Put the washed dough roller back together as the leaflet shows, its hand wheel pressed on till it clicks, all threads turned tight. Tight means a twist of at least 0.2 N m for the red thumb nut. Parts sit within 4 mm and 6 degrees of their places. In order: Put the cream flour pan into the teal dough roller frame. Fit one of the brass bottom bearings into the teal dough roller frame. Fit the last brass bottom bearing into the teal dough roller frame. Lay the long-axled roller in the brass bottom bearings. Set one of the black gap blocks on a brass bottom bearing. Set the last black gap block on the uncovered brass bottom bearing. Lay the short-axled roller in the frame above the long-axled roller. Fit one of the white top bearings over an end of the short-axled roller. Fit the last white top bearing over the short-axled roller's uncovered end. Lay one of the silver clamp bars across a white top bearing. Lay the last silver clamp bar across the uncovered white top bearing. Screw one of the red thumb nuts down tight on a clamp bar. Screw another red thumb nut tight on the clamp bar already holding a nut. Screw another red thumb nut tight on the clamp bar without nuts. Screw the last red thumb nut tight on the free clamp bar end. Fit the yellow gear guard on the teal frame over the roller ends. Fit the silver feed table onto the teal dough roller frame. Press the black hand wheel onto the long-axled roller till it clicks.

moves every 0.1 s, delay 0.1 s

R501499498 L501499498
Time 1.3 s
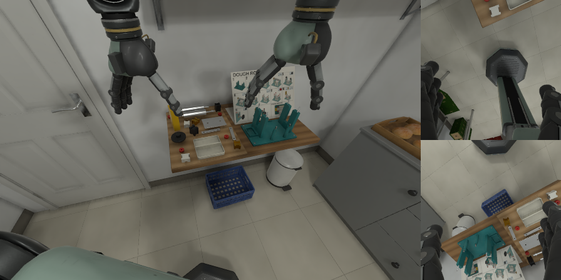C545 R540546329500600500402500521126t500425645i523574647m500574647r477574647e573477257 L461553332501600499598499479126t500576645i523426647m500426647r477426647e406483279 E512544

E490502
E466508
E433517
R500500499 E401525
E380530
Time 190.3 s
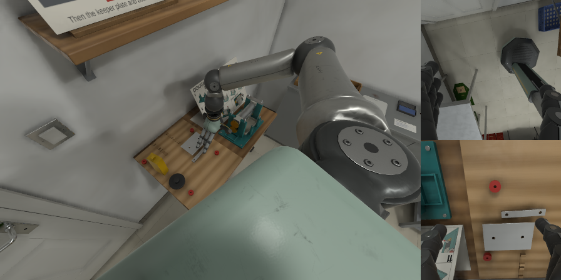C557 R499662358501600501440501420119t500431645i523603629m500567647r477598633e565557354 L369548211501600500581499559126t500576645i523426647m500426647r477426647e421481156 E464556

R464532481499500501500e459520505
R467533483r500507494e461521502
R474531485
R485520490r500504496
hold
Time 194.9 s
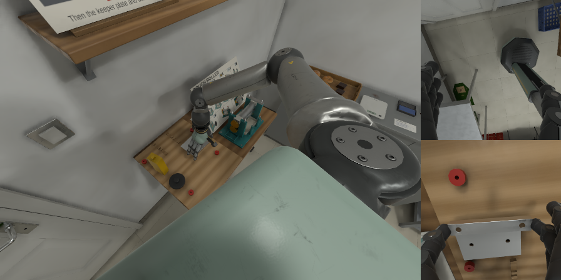C557 R489671354499600502430500428104t500437645i523577645m500559647r477579645e556564355 L369548211501600500580499559126t500576645i523426647m500426647r477426647e421481156 E464556

R526481518499526500500
R529480520500526500500
R530480521500526499500
R531480521500526499500
R530480521500525500500
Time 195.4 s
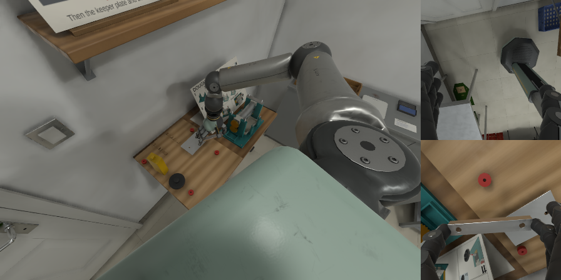C557 R503661365500600501405500470104t500437645i523577645m500559647r477579645e570559352 L369548211501600500580499559126t500576645i523426647m500426647r477426647e421481156 E464556

R530481520500525500500
R530480521500525500500
R531480521500526500500
R529480521500526500500e514491494
R527482519500525499500
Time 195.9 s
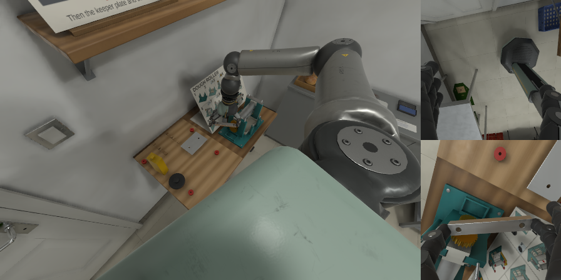C557 R520650377500600501402500519104t500437645i523577645m500559647r477579645e583555347 L369548211501600500580499559126t500576645i523426647m500426647r477426647e421481156 E464556

R524484516500524499500
R521487514501524500500
R518490512501521500500e505493497 Le499501501
R516497510500512500500e504493500
R514501509
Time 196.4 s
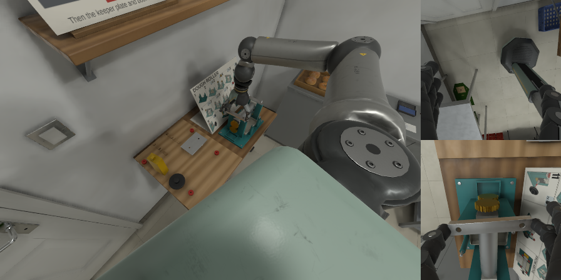C557 R533643386501600501420500560104t500437645i523577645m500559647r477579645e589552344 L369549211501600500580499559126t500576645i523426647m500426647r477426647e420481156 E464556

R509501505
R503500501501500499500
hold
hold
R500501499498500501500
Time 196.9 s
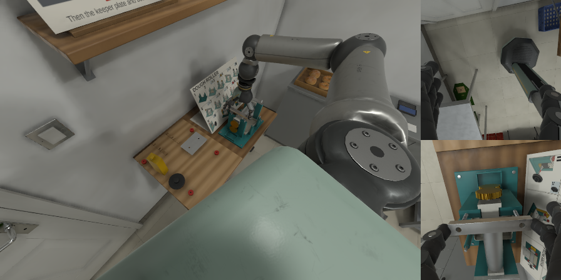C557 R536644389502600502422500563104t500437645i523577645m500559647r477579645e590551343 L369548211501600500580499559126t500576645i523426647m500426647r477426647e420481156 E464556

R500504500497500502500
R500503500498500501500
R500502499
R500503498
R500504498
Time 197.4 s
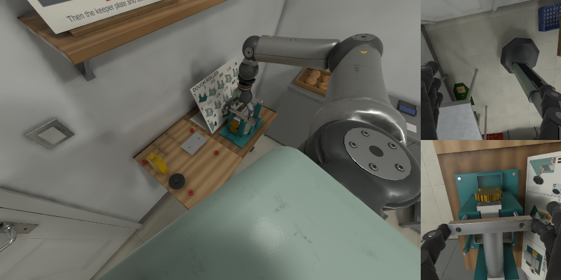C557 R536645389500600499422501563104t500437645i523577645m500559647r477579645e589551344 L369548211501600500580499559126t500576645i523426647m500426647r477426647e420481156 E464556

hold
hold
hold
hold
R501506499499501501500
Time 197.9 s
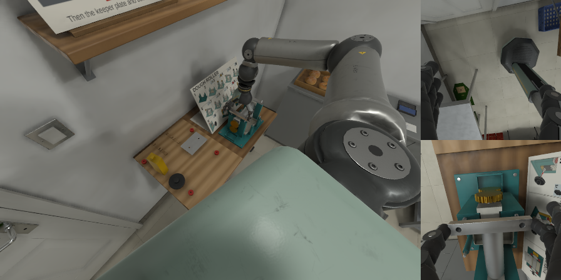C557 R536647389500600499422501563104t500437645i523577645m500559647r477579645e589552344 L369548211501600500580499559126t500576645i523426647m500426647r477426647e420481156 E464556

R501512499498501502500
R501513499
R500510499499500501500
R500505499499500501500
hold
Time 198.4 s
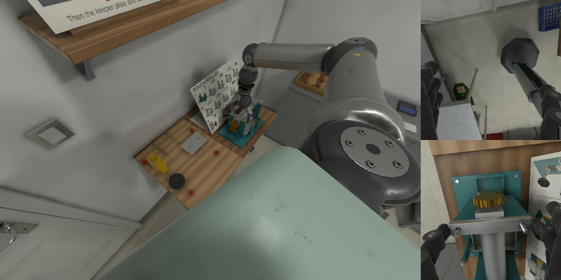C557 R536652389498600496423501564104t500437645i523577645m500559647r477579645e588554344 L369548211501600500580499559126t500576645i523426647m500426647r477426647e420481156 E464556

hold
Rt500513501m500479501r500499500
Rt500504501m500493501
Rt500499500m500501500r500501500
Rr500501500
Rt500499500m500501500
hold
Rt500497501i500503499m500503501r500503499
R501498499t500496501m500505501
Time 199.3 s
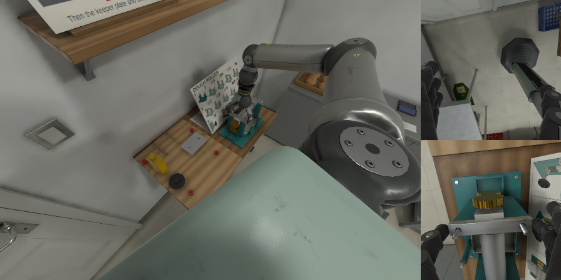C557 R536652389498600496423501564109t500435645i523577645m500561646r477579645e588554345 L369548211501600500580499559126t500576645i523426647m500426647r477426647e420481156 E464556

R501490499i500507497m500505500r500506497
R500482499t500498500i500513493m500503500r500511493
R500486499i500516490r500515490
R500494499i500515490r500515489
Ri500511492r500511492
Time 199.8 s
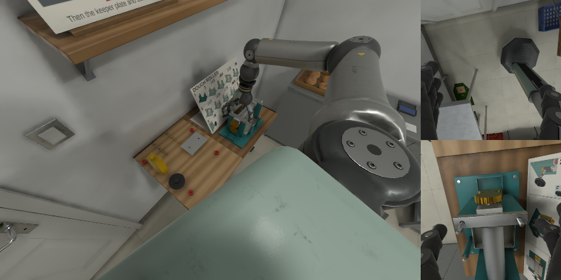C557 R537647389498600496423501564119t500431645i523592637m500567647r477593637e589552344 L369548211501600500580499559126t500576645i523426647m500426647r477426647e420481156 E464556

Ri500507494r500507495
hold
Ri500502498r500501499
Rr500502498
R501499499
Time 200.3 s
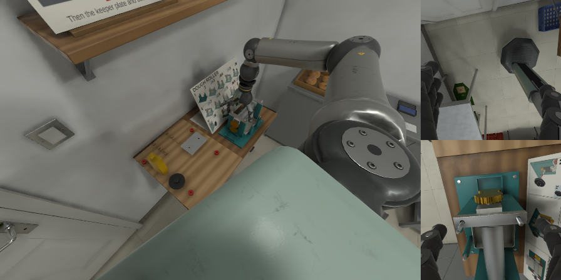C557 R536647389498600496423501564119t500431646i523602629m500567647r477601631e589552344 L369548211501600500580499559126t500576645i523426647m500426647r477426647e420481156 E464556

hold
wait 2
R493492488t500503500m500497500r500502498
R486487477500499500500t500506500m500494500
R483492473501492500500t500509500m500491500
R481502470501485500500t500510499m500490499
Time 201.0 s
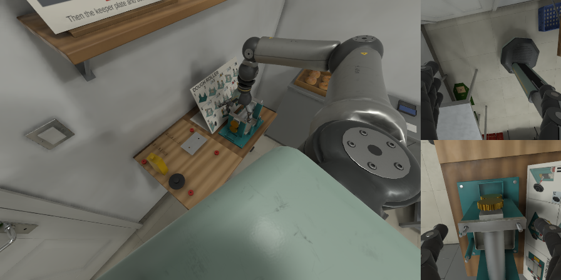C557 R534645385498600496422501563114t500433646i523602629m500564647r477601631e590552343 L369548211501600499580499559126t500576645i523426647m500426647r477426647e420481156 E464556

R477510464501483500500t500508499m500489499
R473514459501484500500t500506499m500489500e491501506
R471515457501484501500t500506499m500489500
R472515456500484501500t500506500m500489501
R472516454500484500500t500508500m500488500
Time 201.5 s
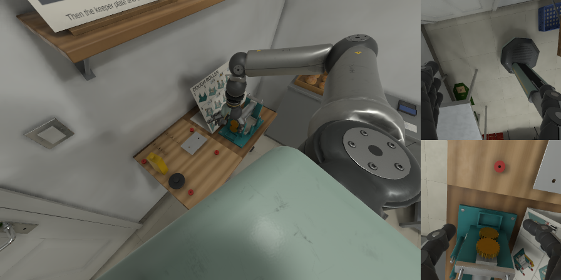C557 R520650366499600498407500538087t500444645i523602629m500549646r477600631e587552345 L369548211501600499580499559126t500576645i523426647m500426647r477426647e421481156 E464556

R472515455501484500500t500509500m500488500
R472515455500484501500t500509500m500488500
R472515456500485501500t500509500m500490500
R472515456501485500500t500509500m500495500e460511512
R472516456501484500500t500509500m500496500e454511511
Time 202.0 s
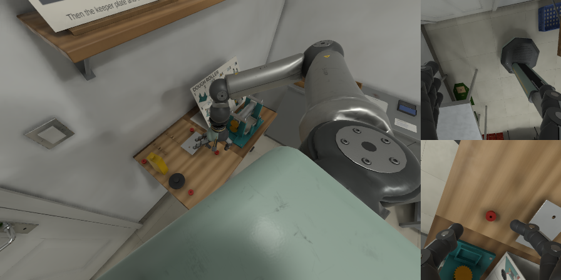C556 R505659341499600498400499508059t500455645i523602629m500532647r477600631e573558351 L369548211501600500580499559126t500576645i523426647m500426647r477426647e421481157 E464556

R472516456500484500500t500510500
R472516456500484500500t500511500
R472515456501484500500t500503500m500494499r500502498
R474515458501485500500m500499500
R477514462500484500500t500502500m500501500
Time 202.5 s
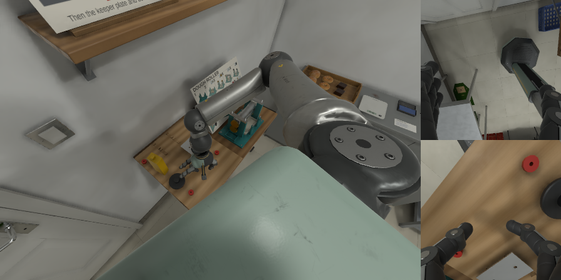C557 R489668317500600500403500478043t500467645i523602629m500527647r477600631e545568355 L369548211501600500580499559126t500576645i523426647m500426647r477426647e421481156 E464556

R479513465500483500500t500504500r500504497e455513491
R481514469501488501500
R483516472500494501500r500503497
R491511483500497500500r500501499
R498503494500499500500
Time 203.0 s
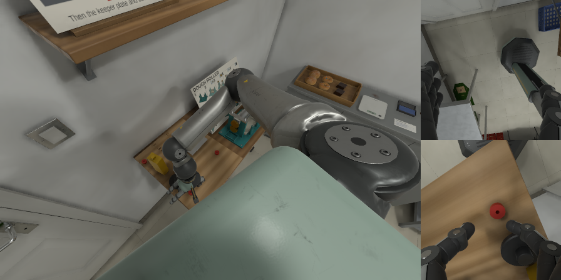C556 R476678297500600500411500455041t500470645i523602629m500528647r477603629e520578349 L369549211501600500580499559126t500576645i523426647m500426647r477426647e421481156 E464556

hold
R502499501
hold
hold
R501500500
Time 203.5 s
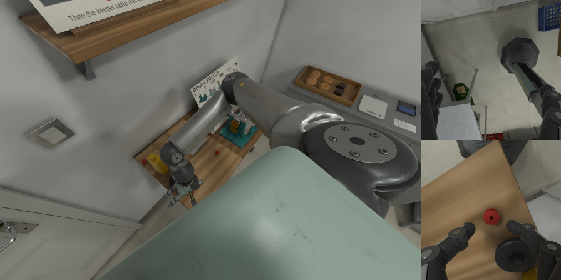C556 R476678297500600500411500455040t500470645i523602629m500528647r477603629e520578348 L369548211501600500581499559126t500576645i523426647m500426647r477426647e421481156 E464556

R501500501
hold
hold
hold
R502498500500494500500
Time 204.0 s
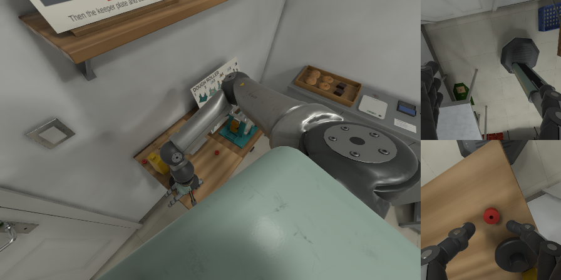C556 R476678297500600500411500455040t500470645i523602629m500528647r477603629e521578349 L369549211501600500580499559126t500576645i523426647m500426647r477426647e421481156 E464556

R501497500500488500500
R501497500500486501500
R501498500500486501500
R501501501500487500500
R500503501500490500500
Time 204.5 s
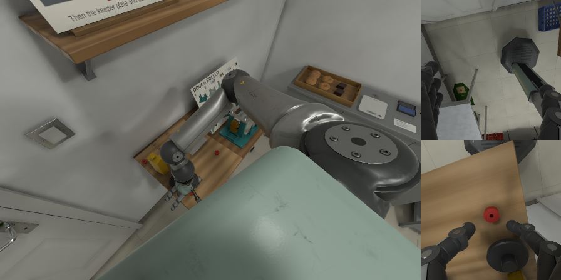C556 R476677298500600500425500434040t500470645i523602629m500528647r477603629e520576349 L369549211501600500580499559126t500576645i523426647m500426647r477426647e421481156 E464556

R500503500500494500500
hold
hold
hold
hold
R502498500500492500500e498495501
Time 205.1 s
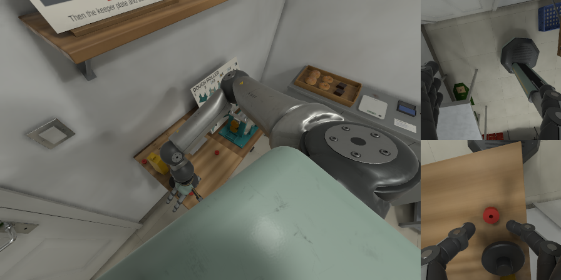C556 R475678298500600500428500430040t500470645i523602629m500528647r477603629e520577349 L369549211501600500580499559126t500576645i523426647m500426647r477426647e421481156 E464556

R502497500500484500500
R501497500500481501500
R501497500500481501500
R501498500501482500500
R501499499501482500500
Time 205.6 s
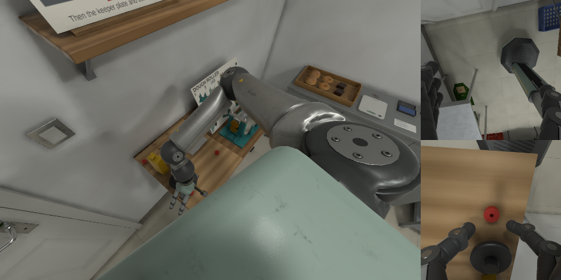C556 R476677298499600500452500412040t500470645i523602629m500528647r477603629e519574349 L369549211501600500580499559126t500576645i523426647m500426647r477426647e421481156 E464556

R501501499500482500500
R501503500500485500500e497497500
R501503500500491500500
hold
hold
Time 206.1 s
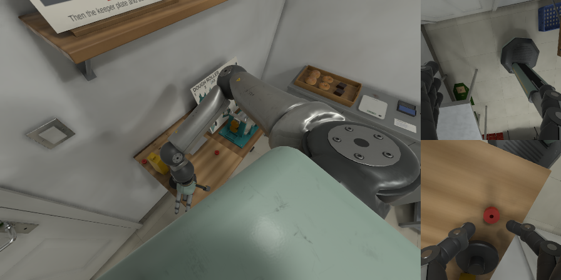C556 R475678298500600501476501403040t500470645i523602629m500528647r477603629e517573349 L369549211501600500580499559126t500576645i523426647m500426647r477426647e421481156 E464556

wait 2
R502498500500495501500
R502497500500489501500
R501496500500487500500
R501497499501487500500
R501501499501488500500
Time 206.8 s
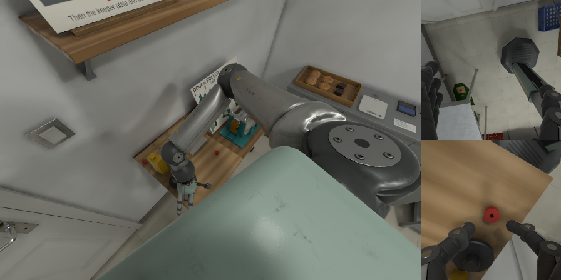C556 R475677298499600501491501400040t500470645i523602629m500528647r477603629e517571349 L369549211501600500580499559126t500576645i523426647m500426647r477426647e421481156 E464556

R501503500500490500500
R501502500500494500500
R502501500
hold
hold
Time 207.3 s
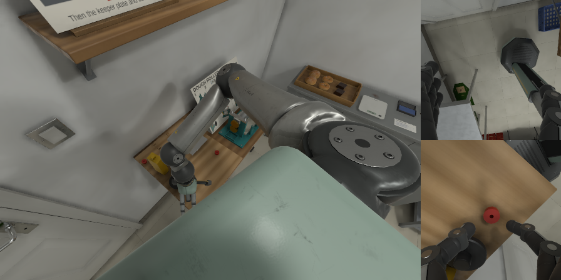C556 R475678298499600501504501400040t500470645i523602629m500528647r477603629e516572349 L369549211501600500580499559126t500576645i523426647m500426647r477426647e421481156 E464556

R501506499499493500500
R501514498499486500500e497503498
R501519499500489501500
R500519500
R501513500
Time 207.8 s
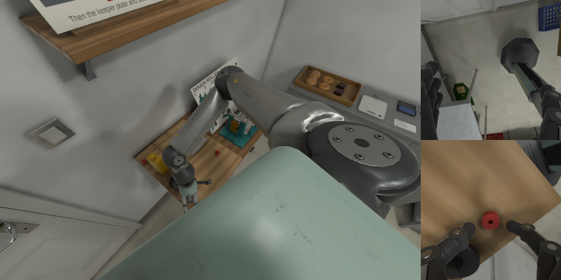C556 R475685297499600500518501402040t500470645i523602629m500528647r477603629e516575348 L369549211501600500580499559126t500576645i523426647m500426647r477426647e421481156 E464556

hold
hold
hold
Rt500502500m500499501
Rt500505500m500495500
hold
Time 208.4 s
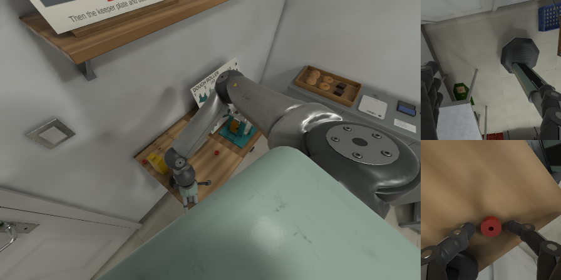C556 R475687298498600500518501402040t500471645i523602629m500528647r477603629e516576348 L369549211501600500580499559126t500576645i523426647m500426647r477426647e421481156 E464556

Rt500505500m500495500
Rt500505500m500495500
Rt500506500m500495500
Rm500495500
Rt500506500m500495500
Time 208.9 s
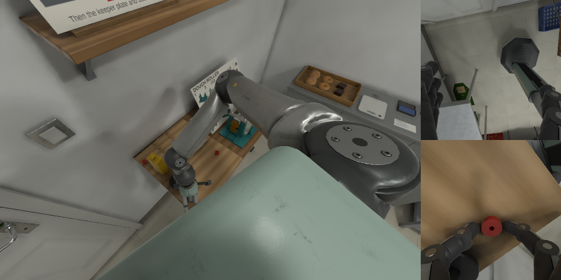C556 R475687298498600501518501402026t500477645i523602629m500521646r477603629e516576348 L369549211501600500580499559126t500576645i523426647m500426647r477426647e421481156 E464556

Rt500506500m500495500
Rt500506500m500498500
Rt500504498i500499501m500494498r500499501
R502501498t500508497i500496504m500488496r500495505
Rt500511495i500494505m500483493r500494505
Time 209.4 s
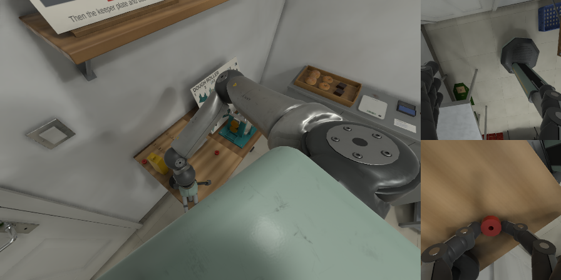C556 R475687298498600501518501402022t500479645i523602630m500519647r477603629e516576348 L369549211501600500580499559126t500576645i523426647m500426647r477426647e421481156 E464556

Ri500494505r500494505
Rt500511496i500494505m500484494r500492506
Ri500494505r500495504
Ri500493505r500496502
hold
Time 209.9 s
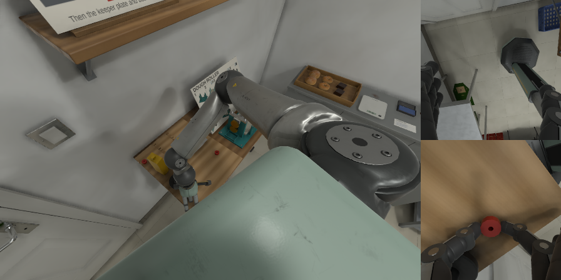C556 R475687297498600501518501402020t500480645i523594637m500518646r477590640e516576348 L369549211501600500580499559126t500576645i523426647m500426647r477426647e421481156 E464556

R503497501
R506483507i500496502m500484494r500494503
R510469514500499500500i500496503r500493504
R517468523500494500500i500495503r500493504
R522473531500489500500r500494503
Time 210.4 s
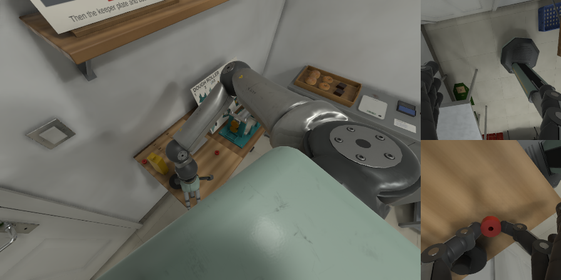C556 R478678302498600501519501402020t500480645i523587641m500518646r477584642e520571350 L369549211501600500580499559126t500576645i523426647m500426647r477426647e421481156 E464556

R526475537500487499500i500501499
R528476540500487499500i500500499r500497501e547469511
R528477541500488500500i500499500r500498501e549470506
R527476541500488500500i500497502
R527476540500488500500i500495502
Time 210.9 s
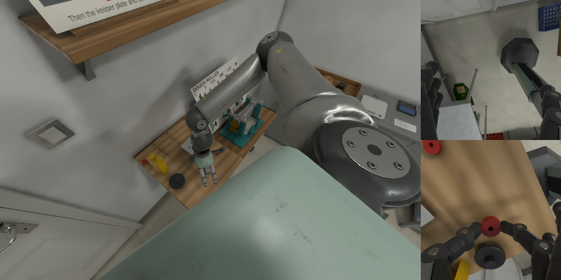C557 R492665323499600500542501409020t500480645i523584642m500518646r477578645e544555356 L369549211501600500580499559126t500576645i523426647m500426647r477426647e421481156 E464556

R527476541500488500500
R527477541500488500500i500498501e548492490
R528477541501488500500i500498501
R528477541501488499500
R527477542501488499500
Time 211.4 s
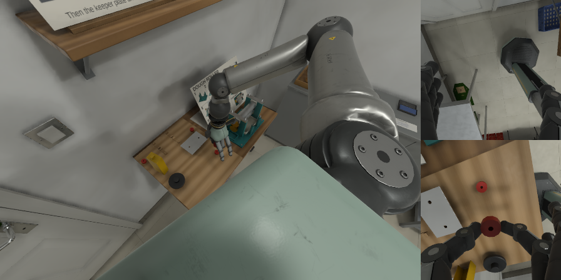C557 R508649349499600500563501423020t500480645i523579645m500518646r477578645e575544350 L369547211501600500580499559126t500576645i523426647m500426647r477426647e421480157 E464556

R526478542500488500500
R526479542500488500500
R527483543501488499500e513493493
R528487545501488499500e509494495
R528492546501488500500e505498497
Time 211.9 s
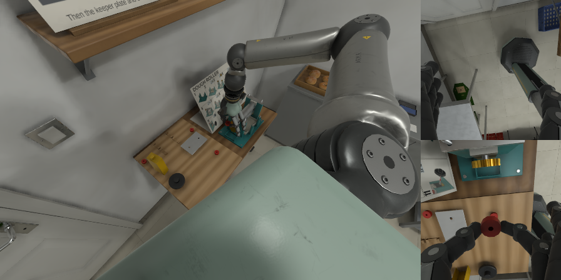C557 R521641371499600500578501437020t500480645i523578645m500518646r477578645e586543346 L369548211501600500580499559126t500576645i523426647m500426647r477426647e421481156 E464556

R529497545501488500500e501499499
R529498546501488499500
R528499547501488499500
R528499546501488500500
R528499546501488500500
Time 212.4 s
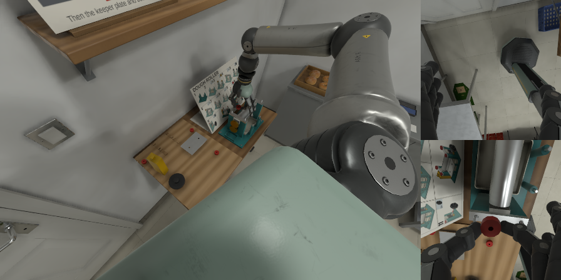C557 R537640397499600500590500456020t500480645i523578645m500518646r477578645e585542345 L369548211501600500580499559126t500576645i523426647m500426647r477426647e420481156 E464556

R528499546501488499500
R528499546501488499500
R526499544501487500500
R524501539501486499500
R521506532501491499500
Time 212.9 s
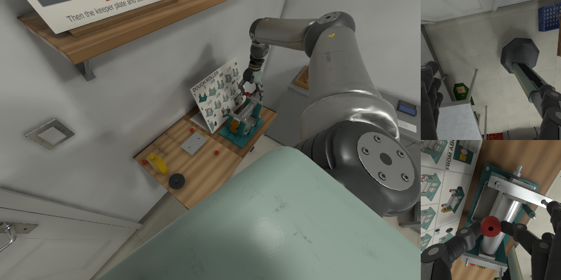C557 R553640424500600499598500482020t500480645i523578645m500518646r477578645e566545353 L369548211501600500580499559126t500576645i523426647m500426647r477426647e420481156 E464556

R516510523
R509507512
R503501504
hold
hold
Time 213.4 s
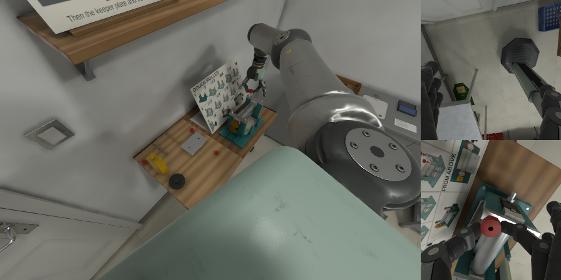C557 R557643431500600500599500484020t500480645i523578645m500518646r477578645e554553355 L369548211501600500580499559126t500576645i523426647m500426647r477426647e421481155 E464556

hold
hold
R499499498
R498499496500499500500
R499498496
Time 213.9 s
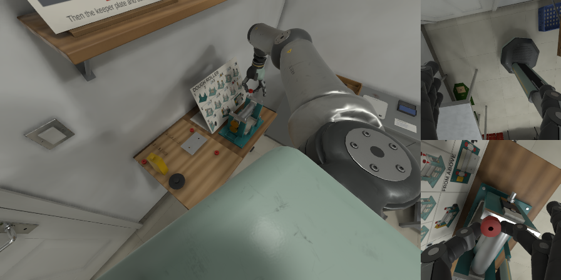C557 R557643431500600500599500484020t500480645i523578645m500518646r477578645e554553355 L369548211501600499580499559126t500576645i523426647m500426647r477426647e421481156 E464556

hold
hold
hold
Ri500507497m500483494r500507497
hold
Ri500507496r500507496
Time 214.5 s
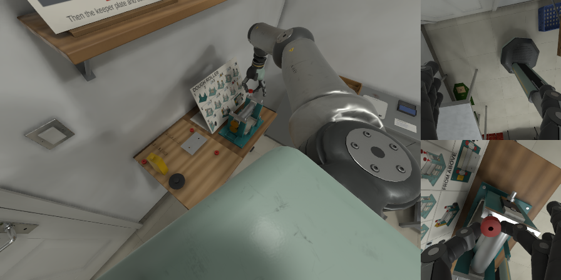C557 R556643430500600500599500485020t500480645i523579645m500518646r477579645e555552355 L369548211501600500580499559126t500576645i523426647m500426647r477426647e421481156 E464556

Ri500507496r500507496
Ri500507496r500507496
Ri500507496r500507496
Ri500506496r500506496
Ri500503498r500503498
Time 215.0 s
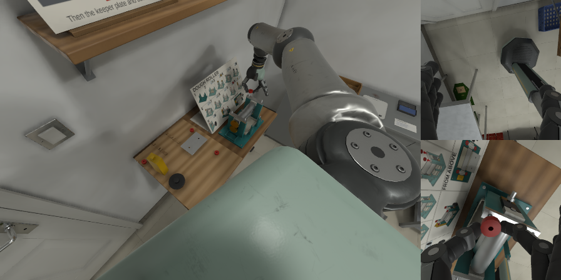C557 R557643430500600500599500485020t500480645i523592638m500518646r477592638e555552355 L369548211501600500580499559126t500576645i523426647m500426647r477426647e421481156 E464556

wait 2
R499501497
R499502496501500500500
R499502497
R500501498
R500502498
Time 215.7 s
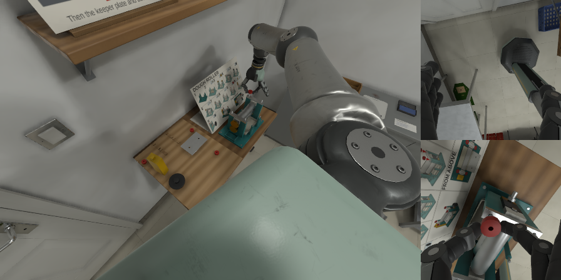C557 R556644430500600501599500485020t500480645i523594636m500518646r477594636e557552355 L369548211501600500580499559126t500576645i523426647m500426647r477426647e421481156 E464556

R500503498
R500502498
R500500498
hold
hold
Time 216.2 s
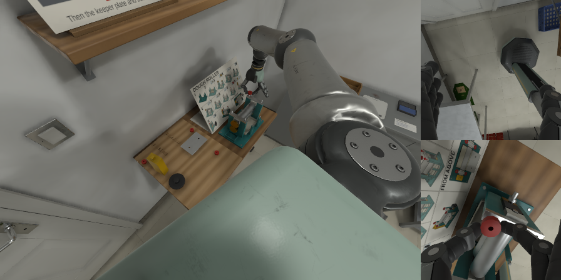C557 R556646430500600501599500485020t500480645i523594636m500518646r477594636e556553355 L369548211501600500580499559126t500576645i523426647m500426647r477426647e421481156 E464556

hold
hold
R500498498
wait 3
R500502498
R500505498
R500505498
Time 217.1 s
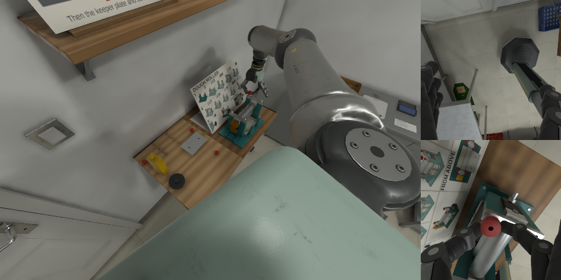C557 R556646430500600501599500485020t500480645i523594636m500518646r477594636e556553355 L369548211501600500580499559126t500576645i523426647m500426647r477426647e421481156 E464556

R501503498500504500500
R501501499500522500500
R500499499500541500500e485514500
R500498499501550500500e482517500
R501499499501552500500
